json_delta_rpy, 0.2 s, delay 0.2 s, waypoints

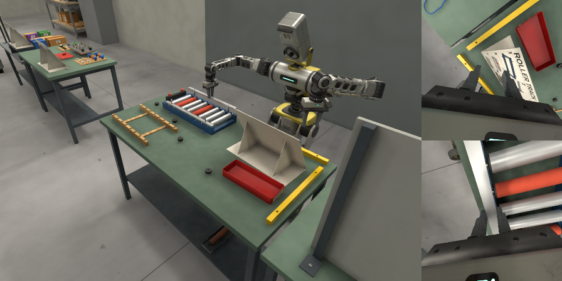R 270 -510 119, 0 0 -100, 100 1 0, 22. L 429 329 318, 0 0 -100, 72 -69 0, 47. Base. Camera 1467 769 937, -56 -60 -57, -73 68 0

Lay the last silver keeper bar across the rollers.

{"right": {"position": {"x": 0.2, "y": -0.1, "z": -2.6}, "rotation": {"roll": -0.2, "pitch": -0.3, "yaw": 0.0}, "grip": 0.00}, "left": {"position": {"x": 0.2, "y": -0.1, "z": -0.1}}}
